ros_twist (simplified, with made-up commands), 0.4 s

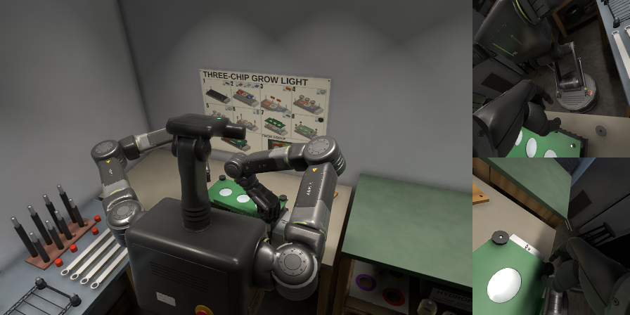R 402 -43 99, -1 0 -100, -15 -99 0, 20, tips 15 23 125, 15 71 126, 7 45 71, -10 41 62, -22 39 57. L 382 221 174, 0 0 -100, 87 50 0, 20, tips 15 -23 124, 15 -71 125, 6 -44 74, -10 -40 66, -21 -39 60. Base. Camera -393 -325 896, 76 37 -54, 39 -92 -7

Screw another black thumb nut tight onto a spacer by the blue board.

right_twist: {linear: {x: 0.003, y: 0.001, z: -0.001}, angular: {x: 0.02, y: -0.01, z: 2.03}}
right_gripper: {position: 0.019}
right_thumb: {thumb_x: 0.000, thumb_y: 0.004, thumb_z: 0.000}
right_index: {index_x: 0.000, index_y: 0.000, index_z: 0.000}
right_middle: {middle_x: 0.000, middle_y: -0.002, middle_z: 0.006}
right_ring: {ring_x: 0.000, ring_y: -0.001, ring_z: 0.008}
right_little: {little_x: 0.000, little_y: -0.001, little_z: 0.005}
left_twist: {linear: {x: 0.000, y: 0.000, z: 0.000}, angular: {x: 0.00, y: 0.00, z: 0.00}}
left_gripper: {position: 0.020}
left_thumb: {thumb_x: 0.000, thumb_y: 0.000, thumb_z: 0.000}
left_index: {index_x: 0.000, index_y: 0.000, index_z: 0.000}
left_middle: {middle_x: 0.000, middle_y: 0.000, middle_z: 0.000}
left_ring: {ring_x: 0.000, ring_y: 0.000, ring_z: 0.000}
left_little: {little_x: 0.000, little_y: 0.000, little_z: 0.000}
cmd_vel: {linear: {x: 0.000, y: 0.000}, angular: {z: 0.000}}
